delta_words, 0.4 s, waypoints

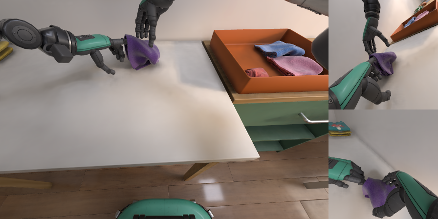R -67 179 437, -26 94 -22, -51 5 86, 78, tips 14 0 124, 21 93 125, 4 93 125, -13 94 122, -28 95 107. L -168 245 377, 23 94 26, -61 35 -71, 75, tips 15 -19 124, 27 -144 97, 4 -74 125, -13 -75 122, -28 -77 109. Base. Head 0 32. Camera 1085, 0 81 59, 100 0 0

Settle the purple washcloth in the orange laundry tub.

R left 2 down 10 near 4 tipnear 4 cw 2 tipleft 2 open 1t500500500i500500500m500500500r500500500l500499500 L right 0 close 1t500500500i500500500m500499500l500500500 B500500500
